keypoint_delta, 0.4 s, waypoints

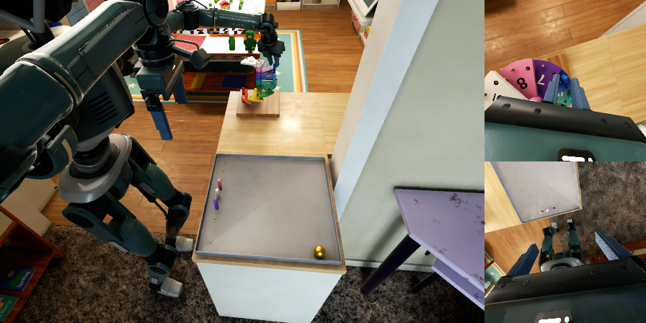R -157 332 443, 0 100 0, -10 0 -100, 110. L 121 585 1146, 21 93 30, 81 1 -58, 22. Base. Camera 801, -3 74 68, 100 4 0

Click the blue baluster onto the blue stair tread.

R500500500 L500488500500500500500500500 B500500500
